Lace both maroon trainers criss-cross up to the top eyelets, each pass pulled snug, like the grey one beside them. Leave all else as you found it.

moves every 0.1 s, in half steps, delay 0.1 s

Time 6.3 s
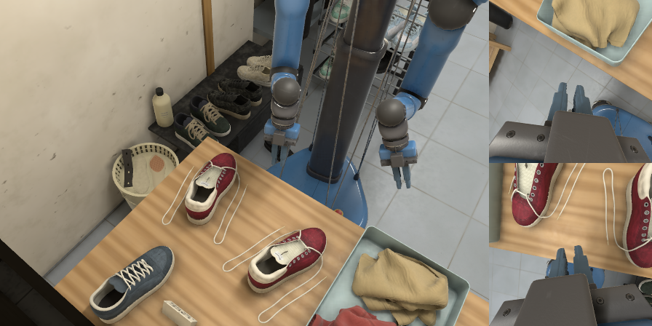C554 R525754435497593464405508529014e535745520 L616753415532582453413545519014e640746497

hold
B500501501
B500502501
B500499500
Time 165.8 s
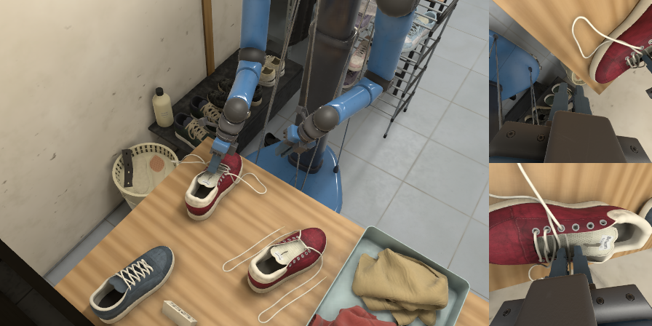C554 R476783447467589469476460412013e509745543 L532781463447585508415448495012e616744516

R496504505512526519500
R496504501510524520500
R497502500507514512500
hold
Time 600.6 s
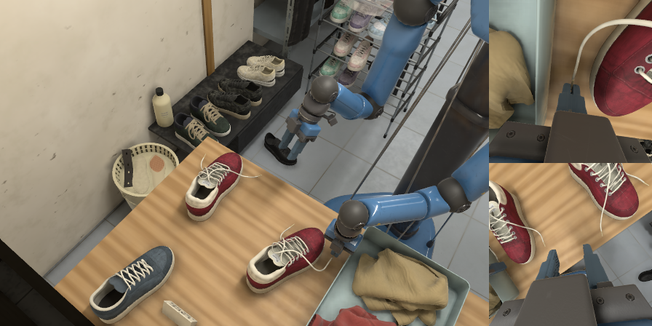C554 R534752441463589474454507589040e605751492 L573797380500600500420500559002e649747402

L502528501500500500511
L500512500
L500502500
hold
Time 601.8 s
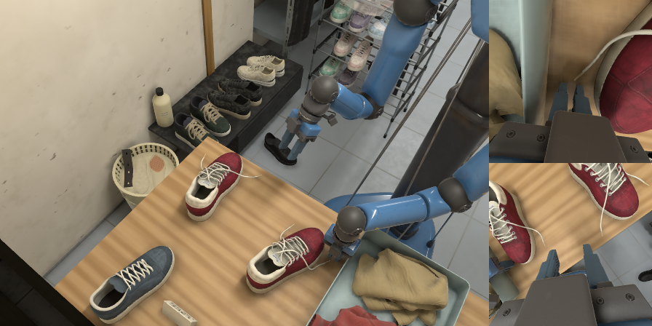C554 R534752441463589474454507589040e605751492 L573804381500600500420500559013e650747403

L500430500499500506500
L504414498497502510527
L513408487494508513500
L525408473492514516500
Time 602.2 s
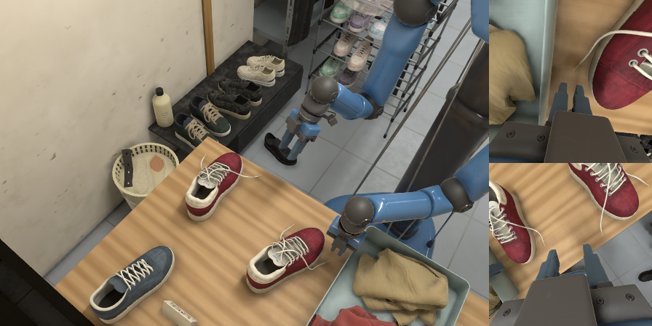C554 R534752441463589474454507589040e605751492 L573789380494600498420496560013e651748403

L543412456486522519500
L556416443480532521500
L562420437476534520500
L562420437471534520500
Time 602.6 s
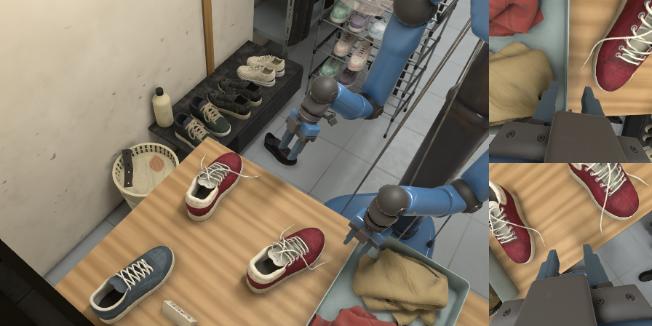C554 R534752441463589474454507589040e605751492 L582770372479597491432492573040e660750403

L557426441469530516500
L550436448470524510500
L536454461477518507500
L522472476485512502500
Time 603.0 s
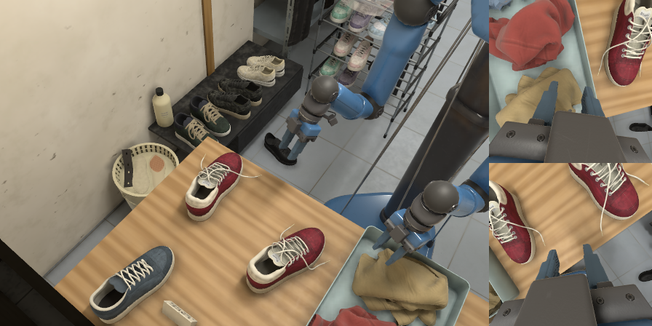C554 R534752441463589474454507589040e605751492 L594754359464590477451502587040e668751405

L510486487493504500500
L502496497497500501500
L500500500
hold
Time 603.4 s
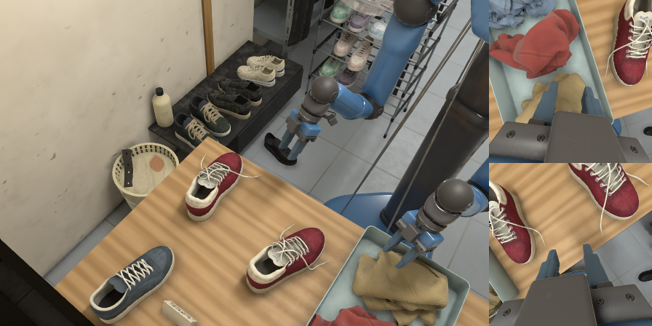C554 R534752441463589474454507589040e605751492 L597750356461588473455507589040e669751405

hold
hold
hold
hold
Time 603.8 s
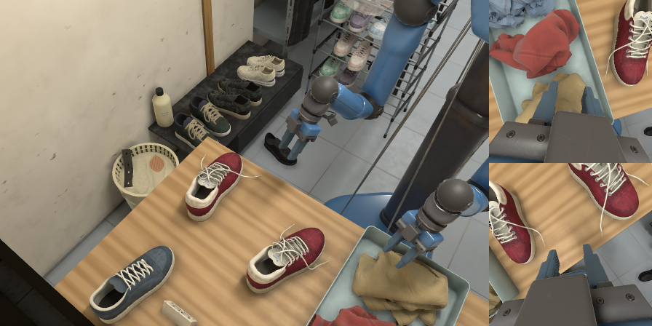C554 R534752441463589474454507589040e605751492 L597750356461588473455507589040e669751405

hold
hold
hold
hold
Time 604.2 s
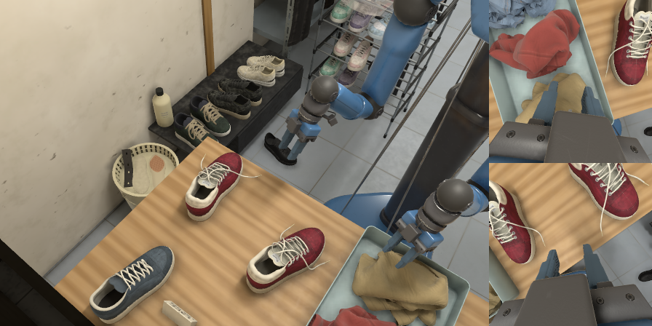C554 R534752441463589474454507589040e605751492 L597750356461588473455507589040e669751405

done
